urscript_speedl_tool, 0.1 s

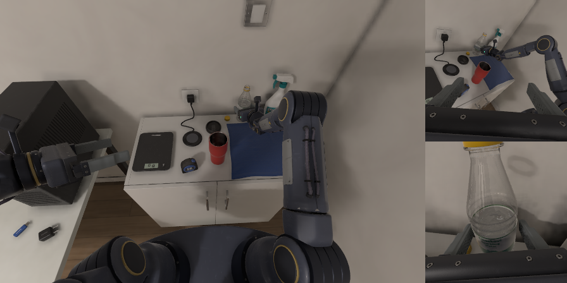R 161 662 716, -23 38 90, 97 0 25, 78. L -225 346 236, 72 38 58, 69 -43 -58, 110. Camera 745, 0 80 60, 100 0 0

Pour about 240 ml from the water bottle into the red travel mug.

speedl(in_tool([0.000, 0.000, 0.000, 0.00, 0.00, 0.00]), a=5) # right
rq_move(167) # right
speedl(in_tool([0.000, 0.000, 0.000, 0.00, 0.00, 0.00]), a=5) # left
rq_move(0) # left
